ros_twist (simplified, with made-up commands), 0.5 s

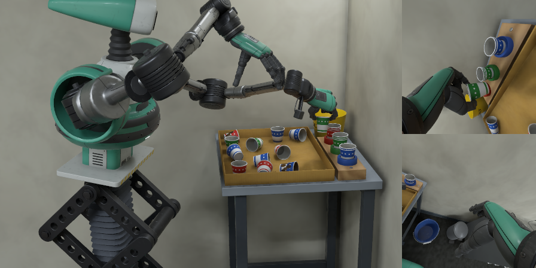R 431 -6 387, 0 0 -100, 100 0 0, 96, tips 15 -12 123, 21 106 124, 4 106 125, -13 107 122, -28 104 102. L 561 452 159, -11 68 -73, -99 -15 2, 23, tips 14 -21 124, 15 -74 125, 6 -44 67, -10 -41 59, -21 -41 54. Base. Camera 719 -1469 748, -28 91 -32, 96 28 -4

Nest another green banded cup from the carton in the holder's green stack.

right_twist: {linear: {x: 0.000, y: 0.000, z: 0.000}, angular: {x: 0.00, y: 0.00, z: 0.00}}
right_gripper: {position: 0.096}
right_thumb: {thumb_x: 0.000, thumb_y: 0.000, thumb_z: 0.000}
right_index: {index_x: 0.000, index_y: 0.000, index_z: 0.000}
right_middle: {middle_x: 0.000, middle_y: 0.000, middle_z: 0.000}
right_ring: {ring_x: 0.000, ring_y: 0.000, ring_z: 0.000}
right_little: {little_x: 0.000, little_y: 0.000, little_z: 0.000}
left_twist: {linear: {x: 0.104, y: 0.023, z: 0.005}, angular: {x: 0.46, y: 0.05, z: -0.06}}
left_gripper: {position: 0.020}
left_thumb: {thumb_x: 0.002, thumb_y: 0.006, thumb_z: 0.001}
left_index: {index_x: 0.000, index_y: -0.006, index_z: 0.001}
left_middle: {middle_x: 0.000, middle_y: 0.002, middle_z: 0.005}
left_ring: {ring_x: -0.001, ring_y: -0.001, ring_z: 0.002}
left_little: {little_x: -0.002, little_y: -0.001, little_z: 0.002}
cmd_vel: {linear: {x: 0.000, y: 0.000}, angular: {z: 0.000}}
